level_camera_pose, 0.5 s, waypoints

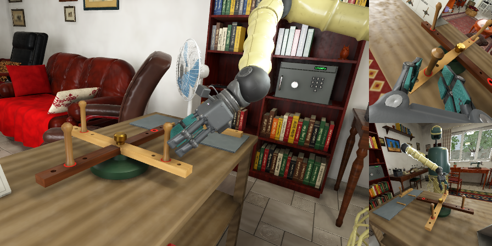R -1 221 553, -74 66 -10, -13 0 99, 50. Base. Camera 1124, 2 30 95, 100 -7 0
R500555388426566490487500599050 B500500500

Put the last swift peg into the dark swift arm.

R514553411425566498497500600050
